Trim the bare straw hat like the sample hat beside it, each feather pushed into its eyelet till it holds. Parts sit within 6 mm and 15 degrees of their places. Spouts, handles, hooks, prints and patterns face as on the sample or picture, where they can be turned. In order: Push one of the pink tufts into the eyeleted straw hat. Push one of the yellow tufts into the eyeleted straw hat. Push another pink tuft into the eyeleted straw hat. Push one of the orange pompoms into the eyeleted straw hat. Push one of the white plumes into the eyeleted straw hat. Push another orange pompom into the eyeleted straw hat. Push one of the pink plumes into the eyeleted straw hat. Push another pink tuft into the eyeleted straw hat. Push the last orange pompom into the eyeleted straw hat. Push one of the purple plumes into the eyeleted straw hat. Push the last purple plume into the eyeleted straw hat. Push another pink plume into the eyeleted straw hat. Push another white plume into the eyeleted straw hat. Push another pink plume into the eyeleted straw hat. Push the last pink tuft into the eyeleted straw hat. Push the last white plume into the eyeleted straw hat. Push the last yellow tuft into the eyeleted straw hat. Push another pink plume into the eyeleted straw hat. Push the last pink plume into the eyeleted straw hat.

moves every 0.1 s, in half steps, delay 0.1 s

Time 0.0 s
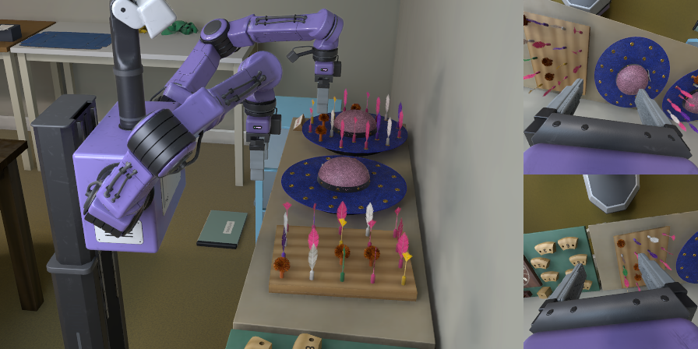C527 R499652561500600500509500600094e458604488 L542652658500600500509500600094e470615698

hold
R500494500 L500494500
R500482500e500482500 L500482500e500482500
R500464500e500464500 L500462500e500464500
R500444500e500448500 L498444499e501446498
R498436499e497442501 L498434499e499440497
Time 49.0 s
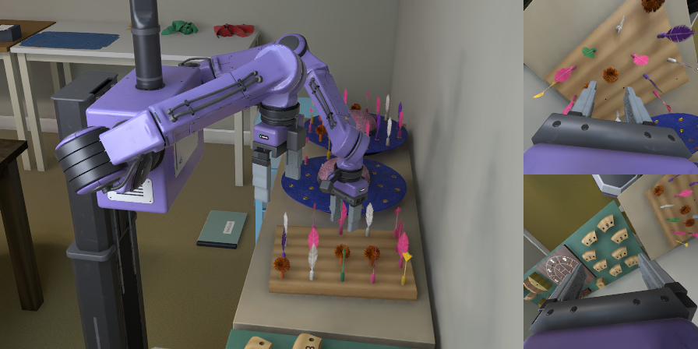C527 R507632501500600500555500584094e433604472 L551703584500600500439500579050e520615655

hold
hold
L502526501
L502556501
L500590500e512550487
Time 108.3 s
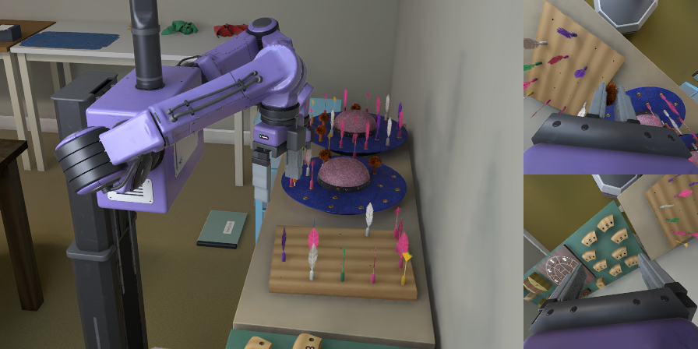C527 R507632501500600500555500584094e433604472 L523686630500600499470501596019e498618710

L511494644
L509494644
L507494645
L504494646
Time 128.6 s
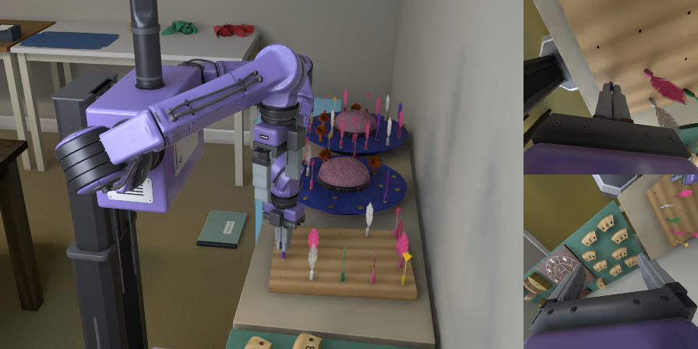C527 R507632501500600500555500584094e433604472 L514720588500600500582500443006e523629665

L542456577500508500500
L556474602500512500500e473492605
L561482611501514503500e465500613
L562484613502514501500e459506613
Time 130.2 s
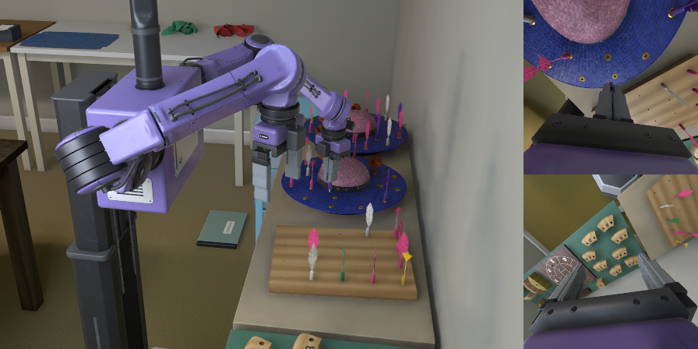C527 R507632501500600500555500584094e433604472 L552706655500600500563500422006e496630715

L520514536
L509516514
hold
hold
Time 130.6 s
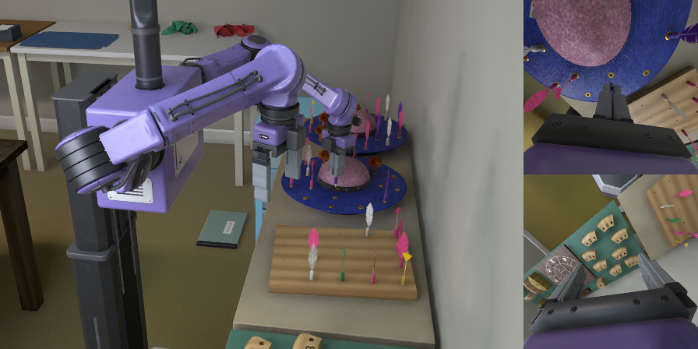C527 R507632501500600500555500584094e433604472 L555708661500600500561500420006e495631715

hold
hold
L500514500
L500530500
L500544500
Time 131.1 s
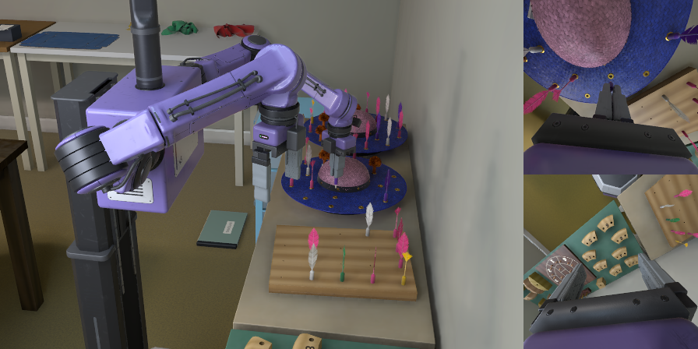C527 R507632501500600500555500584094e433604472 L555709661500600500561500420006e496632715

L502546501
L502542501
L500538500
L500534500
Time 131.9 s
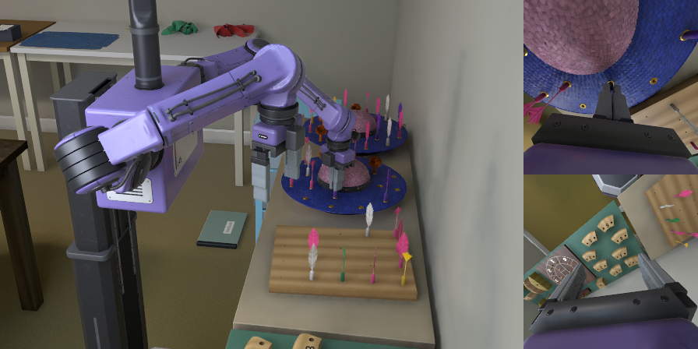C527 R506632501500600500555500584094e433604472 L555719661501600500561500420006e498634713

L500500500
L500498500
hold
hold
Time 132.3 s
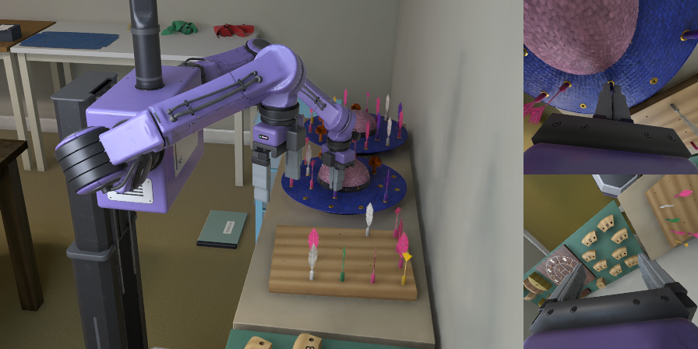C527 R507632501500600500555500584094e433604472 L555719661500600500561500420006e498633714

hold
hold
L500498500500500500516
hold
L500498500
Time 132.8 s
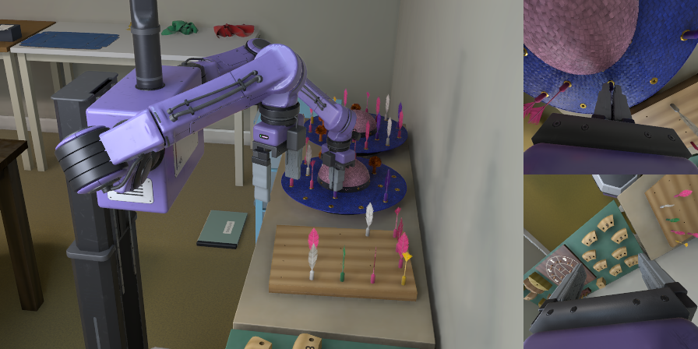C527 R507632501500600500555500584094e433604472 L555718661500600500561500420022e498633714

hold
L500496500
L500478500e493502506
L500456500
L500424500
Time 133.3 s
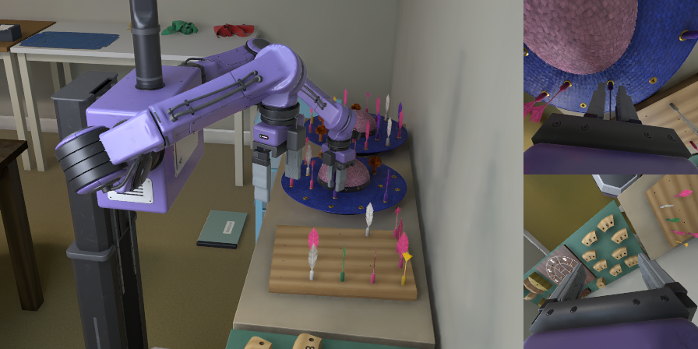C527 R507632501500600500555500584094e433604472 L556717661500600500561500420022e497633714

L500400500
L498378499
L497372492499502502500
L488398461499512502500
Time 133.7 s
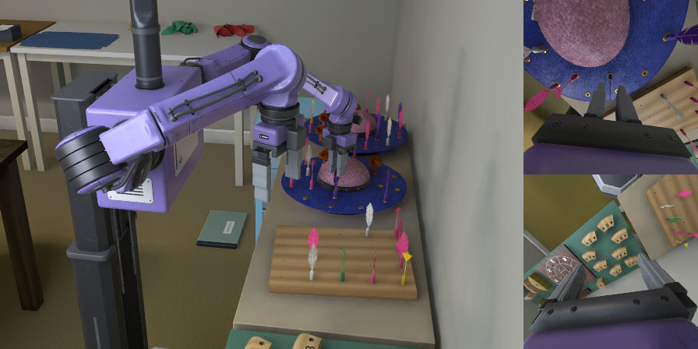C527 R507632501500600500555500584094e433604472 L556700661500600500561500421022e494629716

L477436422499524502500e524474477
L467480388502536501500e547482458
L461504370500542500510e558490446
L458518363500544500500
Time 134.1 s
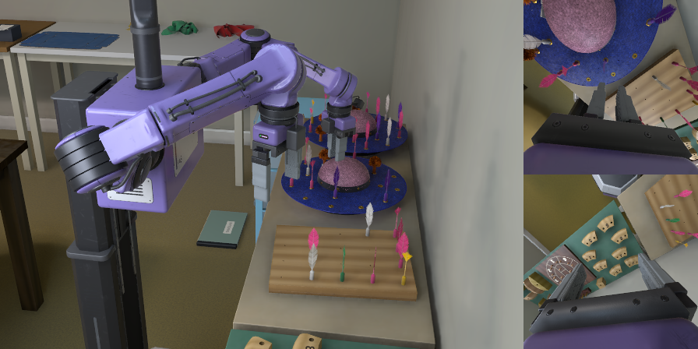C527 R507632501500600500555500584094e433604472 L552690649500600500549500413024e499625711

L458522363500546500500
L458524363500548500500
L458524363498548499500e564496411
L457522360497548501500e561504406
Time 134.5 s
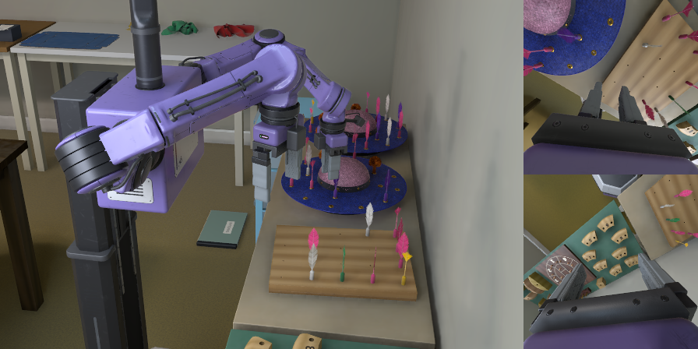C527 R507632501500600500555500584094e433604472 L544694623500600501522501402032e510623698

L457522360497548501500e558512398
L459522361498548499500e554512388
L460524363498546499500e545514387
L463522377498542499500e535516396
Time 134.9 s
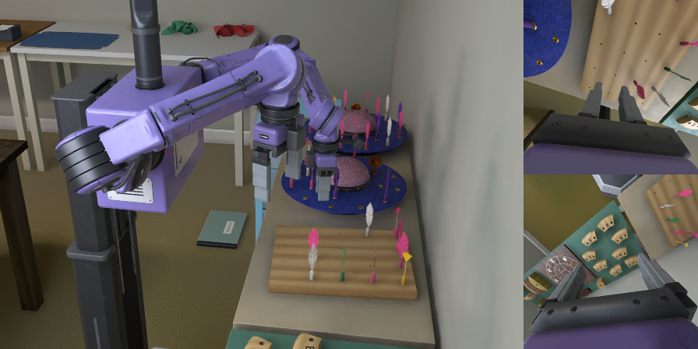C527 R507632501500600500555500584094e433604472 L538697604500600501498501400032e519624680

L470522397498534499500e526518409
L481524430498524499500e516520439
L489528459
L496522483498506499500
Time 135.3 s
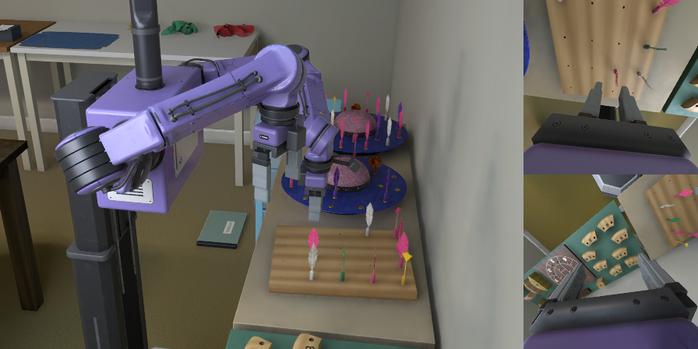C527 R507632501500600500555500584094e433604472 L533701587500600501480501402032e522627668

L498512495
hold
hold
L500526500
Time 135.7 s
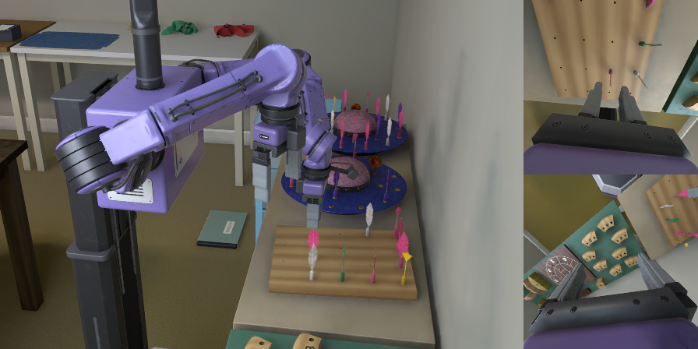C527 R507632501500600500555500584094e433604472 L533703586500600500478500402032e523628667

L502556501
L502590501e505548487
Re498500499 L502604501e503560486
L502596501e502560490
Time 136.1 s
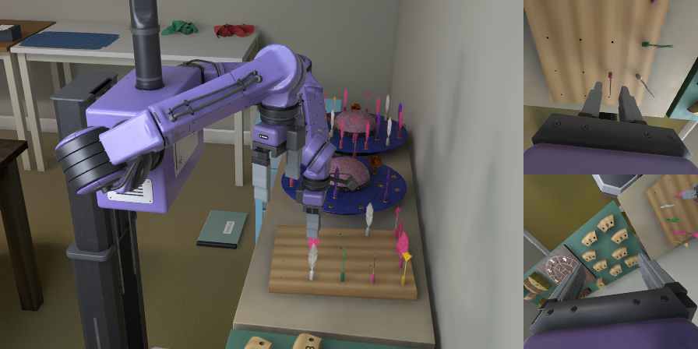C527 R507632501500600500555500584094e433604472 L533717586500600500478500402032e523634666

L500578500500500500494
L498550499
L499528502
L499512502
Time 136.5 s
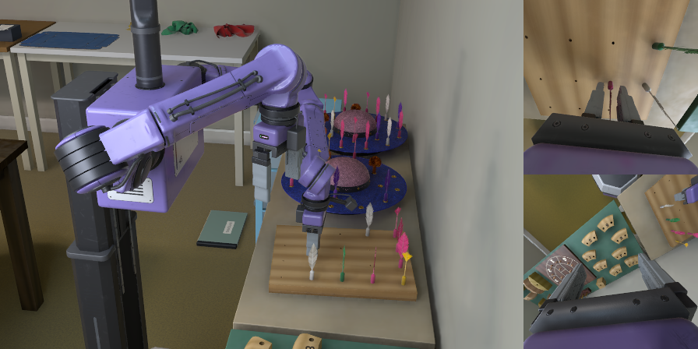C527 R507632501500600500555500584094e433604472 L533725586500600500478500402026e523641664

hold
hold
L500500500500500500474
hold
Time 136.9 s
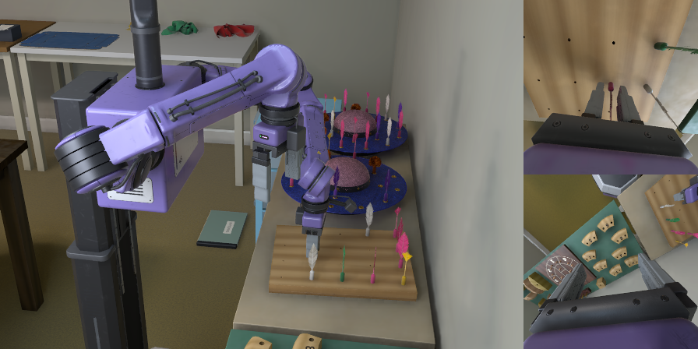C527 R507632501500600500555500584094e433604472 L533726586500600500478500402015e523641664

hold
hold
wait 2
L500484500
L499468502
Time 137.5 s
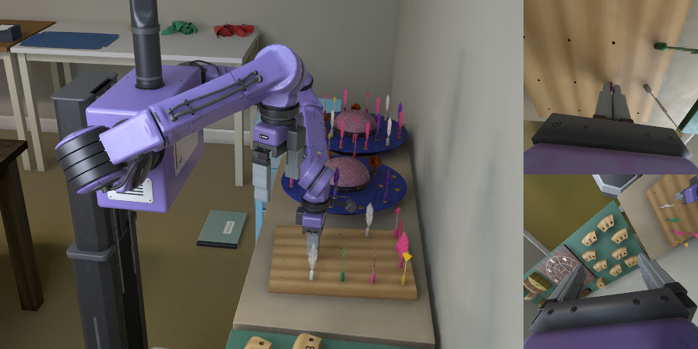C527 R507632501500600500555500584094e433604472 L533726586500600500478500402006e523641664

L500444506
L499430519500498500500e496460531
L500436554500486500500e490464563
L498454590500472500500
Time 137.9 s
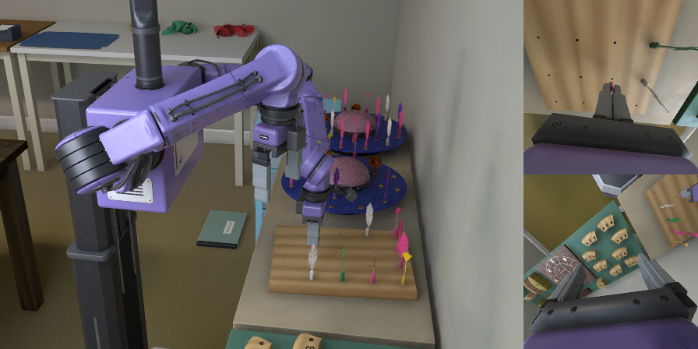C527 R507632501500600500555500584094e433604472 L533716589500600500480500402006e523635669

L500472618500460500500
L499482631501456503500
L498484633501454503500e451482618
L498484633501454503500e439490620
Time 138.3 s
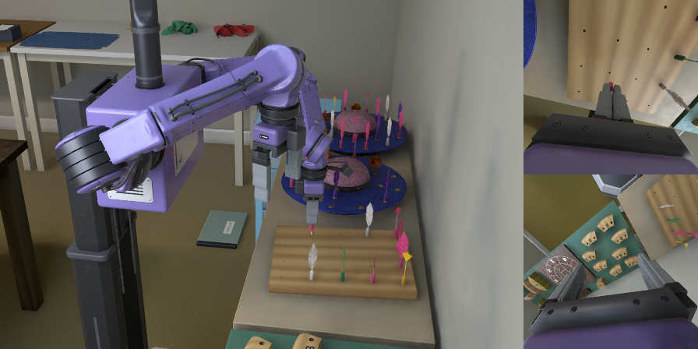C527 R507632501500600500555500584094e433604472 L533712609500600499503499400006e517630687

L497486632502454501500e430496616
L498486633502454501500e422498609
L498486635502454501500e413502603
L500484634502454501500e404508599
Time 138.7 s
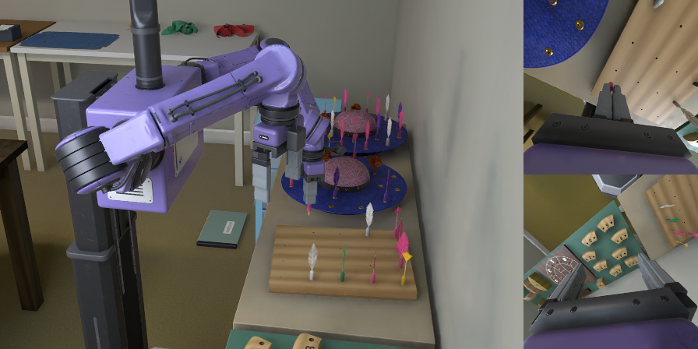C527 R507632501500600500555500584094e433604472 L533709630500600499528499404006e505630706

L498486635502454501500
L499486631502454501500
L498490618502460501500
L499494599502466501500
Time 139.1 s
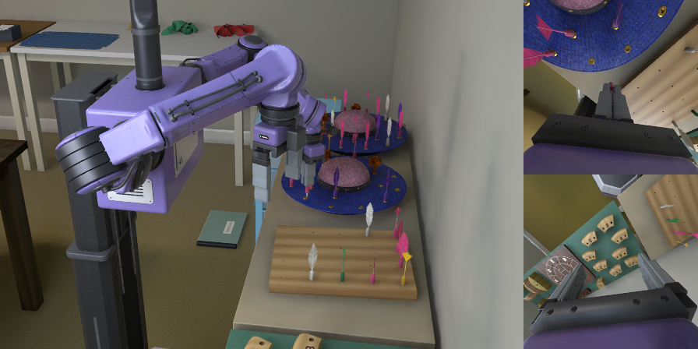C527 R507632501500600500555500584094e433604472 L533706651500600499551499414006e488632720

L498506570502476501500
L500516543502484501500
L501516520
hold
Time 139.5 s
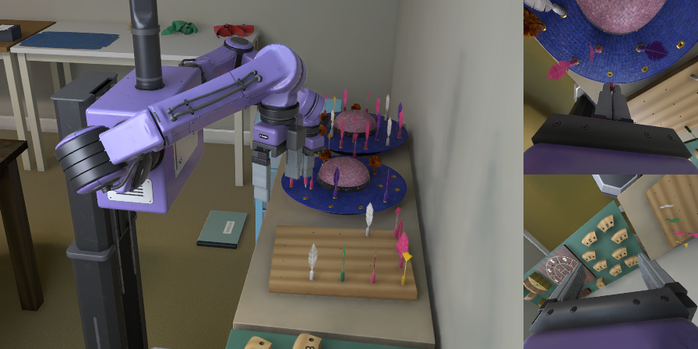C527 R507632501500600500555500584094e433604472 L533708660500600500561500420006e481635724

hold
hold
hold
L500516500
L500532500
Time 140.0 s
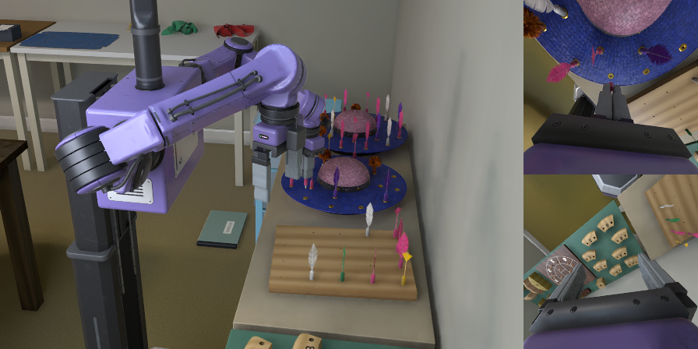C527 R507632501500600500555500584094e433604472 L533709661500600500561500421006e481635724

L500544500
L500546500
L500542500
L500538500
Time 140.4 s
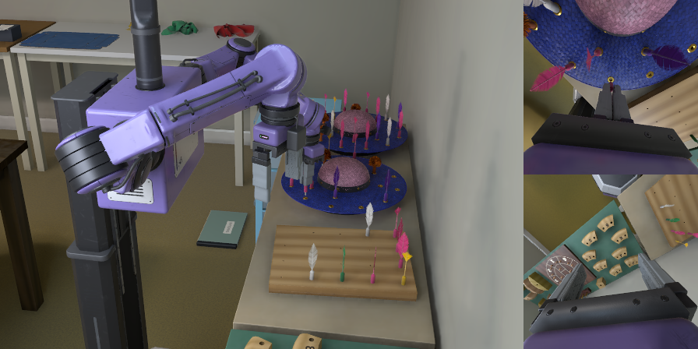C527 R507632501500600500555500584094e433604472 L533716661500600500561500421006e483635723

L500532500
L498530499
L500520500
hold
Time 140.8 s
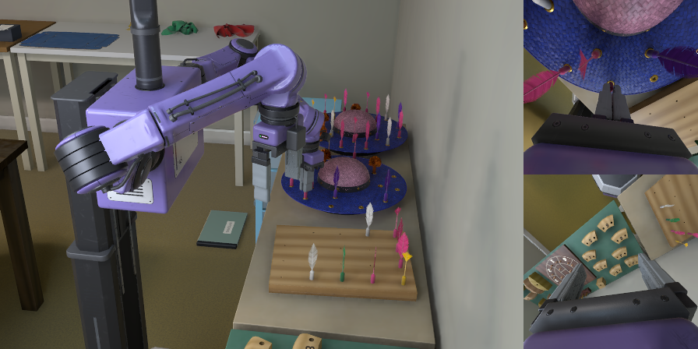C527 R506632501500600500555500584094e433604472 L533719661500600500561500420006e484636722

L498508499
L498500499
L498498499
hold
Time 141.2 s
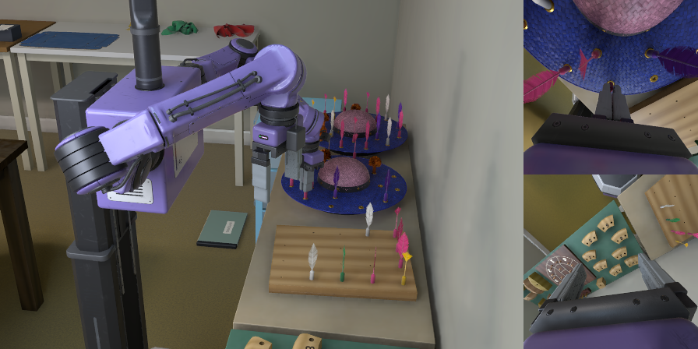C527 R507632501500600500555500584094e433604472 L533719661500600500561500420006e484636722

hold
hold
hold
L498498499500500500516
hold
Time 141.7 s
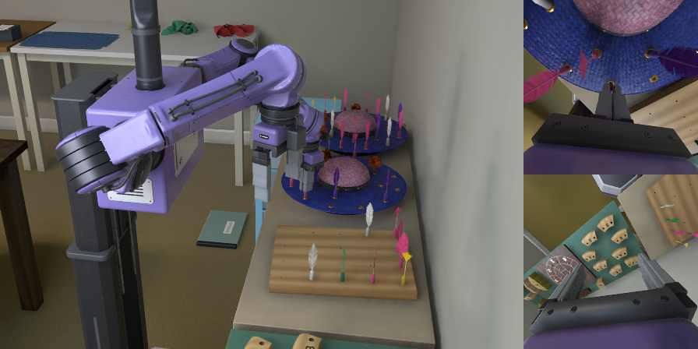C527 R507632501500600500555500584094e433604472 L533719661500600500561500420007e484636722

L500498500
hold
L502496501
L500480500
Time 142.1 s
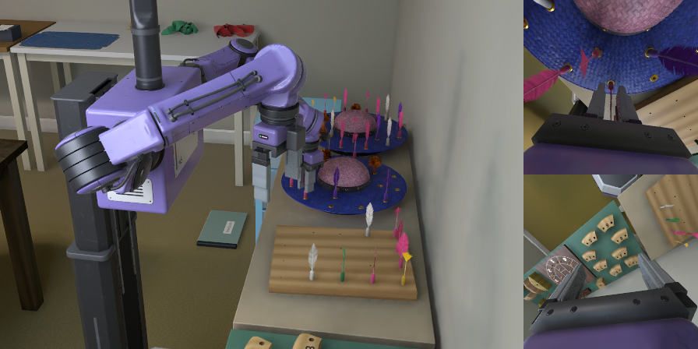C527 R507632501500600500555500584094e433604472 L533719661500600500561500420022e484636723

L500458500
L498430499
L500408500
L500388500
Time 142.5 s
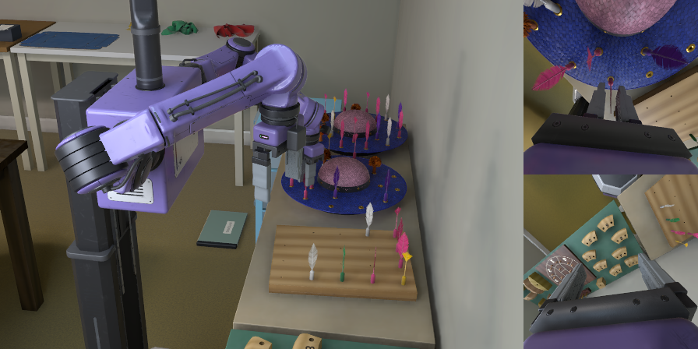C527 R507632501500600500555500584094e433604472 L533710661500600500561500421022e481635724

L500380496
L500398468499502502500
L498428435499504502500e546468476
L499466400499506502500e578464456
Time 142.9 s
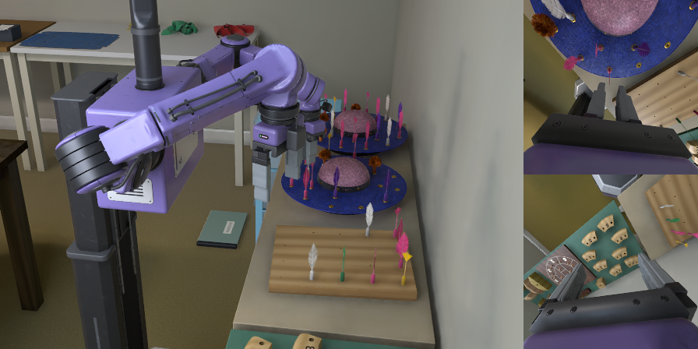C527 R507632501500600500555500584094e433604472 L533693657500600500560500420022e482631723

L498494381500506500510
L498510370500506500500
L497514367500508500500
L498514366
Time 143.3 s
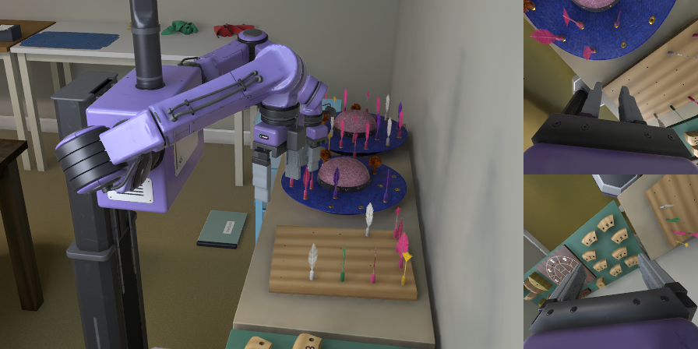C527 R507632501500600500555500584094e433604472 L533692637500600501557501418032e498625712

L496516365498508499500e589476396
L496516365498508499500e582488393
L498516366498508499500e574496385
L498516366498508499500e565496380
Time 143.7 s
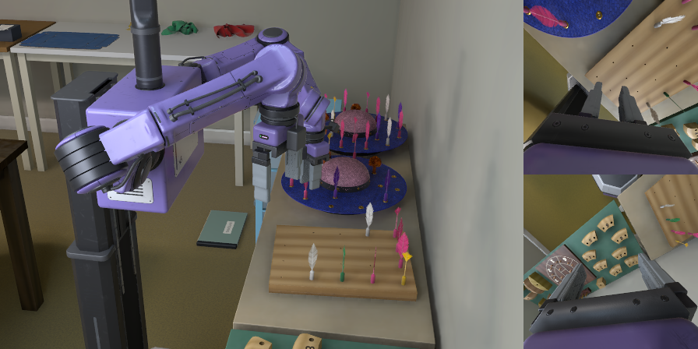C527 R507632501500600500555500584094e433604472 L532695615500600501553501415032e512621694

L498516366498506499500e555500378
L499516364498506499500e546504374
L499516364498508499500e536506372
L498516366498508499500e527512373
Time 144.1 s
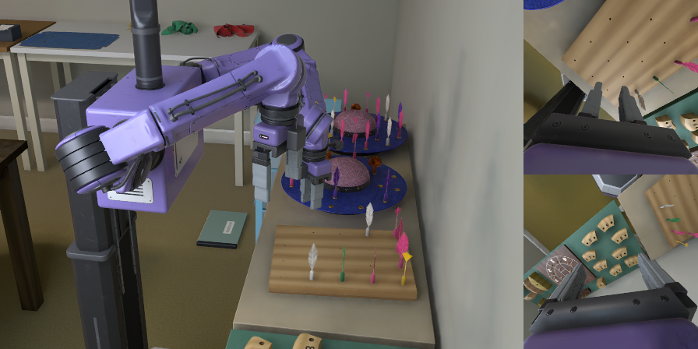C527 R507632501500600500555500584094e433604472 L531697593500600501550501413032e520621673

L499514368498508499500e518516376
L497516383498506499500e510520390
L498518402e503520406
L501522434498504499500e500518435
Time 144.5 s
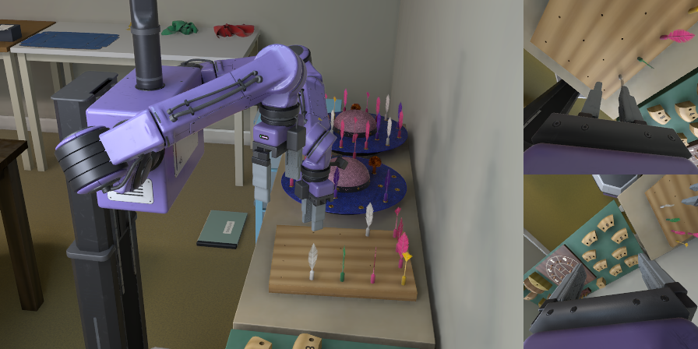C527 R507632501500600500555500584094e433604472 L531700573499600501547501412032e522624654

L503524460e500520461
L503518482
L502510494
hold
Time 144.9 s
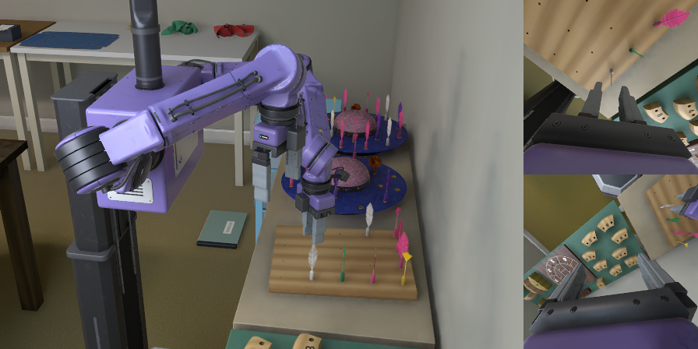C527 R507632501500600500555500584094e433604472 L531703568499600500546500411032e522626649

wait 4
L499500502
hold
hold
hold
L502528501
L502556501
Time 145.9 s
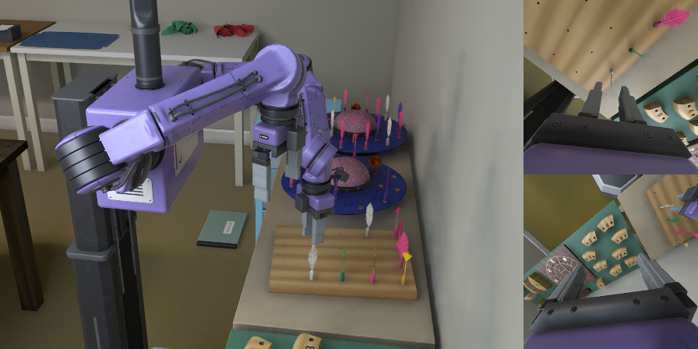C527 R507632501500600500555500584094e433604472 L531703568500600500546500411032e522627649

L502590501e503554486
L502604501e503562488
L499598502e500556489
L499578502499500497494e499546491
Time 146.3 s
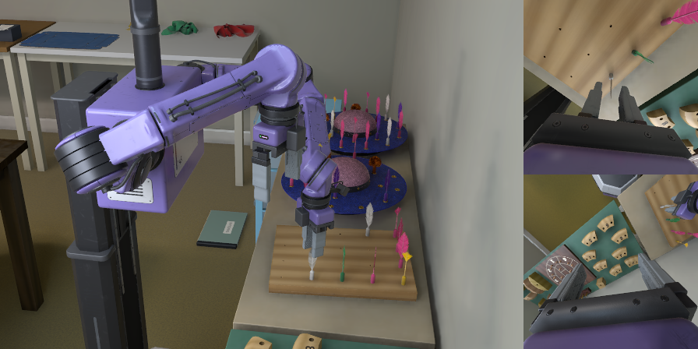C527 R507632501500600500555500584094e433604472 L531717568499600500546501411032e523636647

L499550502e499530491
L500528500
L500512500500500500500
hold
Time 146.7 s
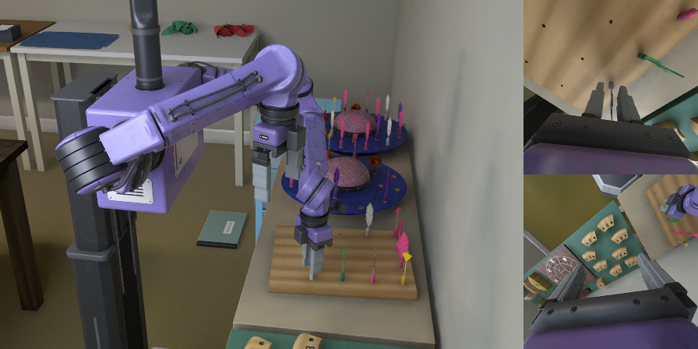C527 R507632501500600500555500584094e433604472 L531726569500600500546500411026e523639646

hold
L500498500500500500474
hold
hold
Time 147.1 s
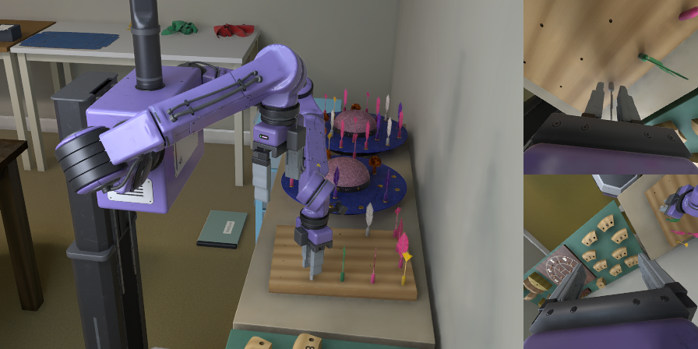C527 R507632501500600500555500584094e433604472 L531726569500600500546500411007e523639646

hold
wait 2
L500484500
L499466502
L501440509
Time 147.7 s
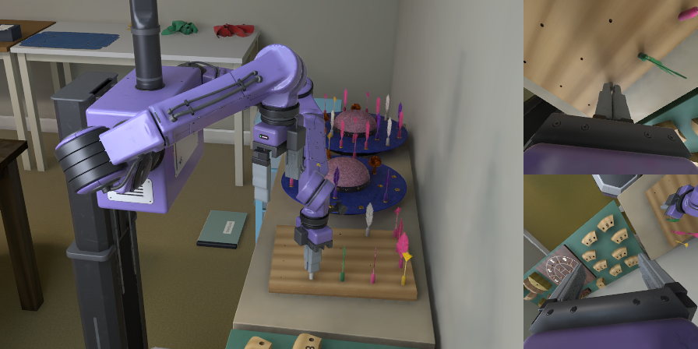C527 R507632501500600500555500584094e433604472 L531725568500600500546500411006e523638646

L504424523
L513432559500496500500e504460564
L523452598500494500500
L531474627499492502500
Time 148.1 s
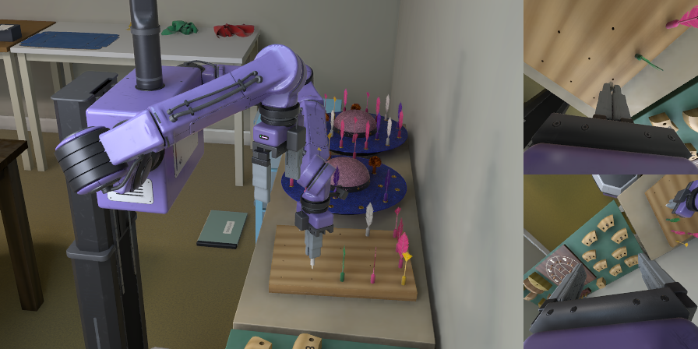C527 R507632501500600500555500584094e433604472 L532714574501600500546500411006e523631655

L534484641501492503500e487480628
L535486643502490501500e478488631
L533486643502490501500e470492624
L533486643502490501500e460496626
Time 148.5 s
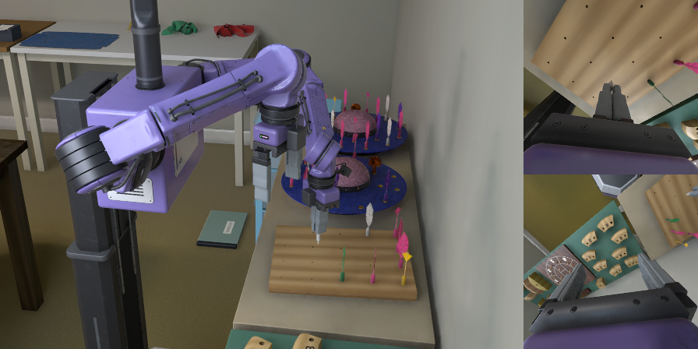C527 R507632501500600500555500584094e433604472 L538711596500600499551499414006e521628677

L533486643502492501500e452496619
L533486644502492501500e443498615
L533488644502492501500e438500607
L533488643502490501500e435506599
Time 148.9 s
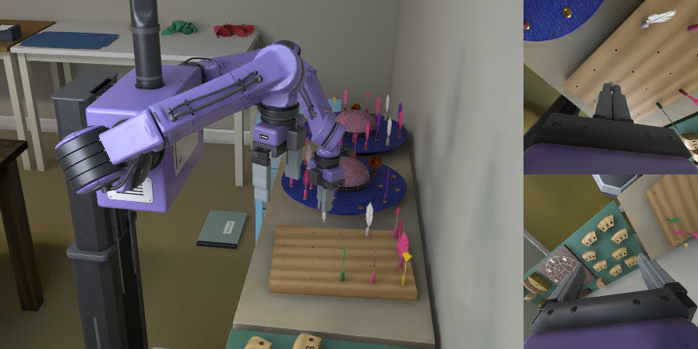C527 R507632501500600500555500584094e433604472 L544708619500600499555499417006e512628696

L534486641502490501500
L531490627502492501500
L526496607502494501500
L518506574
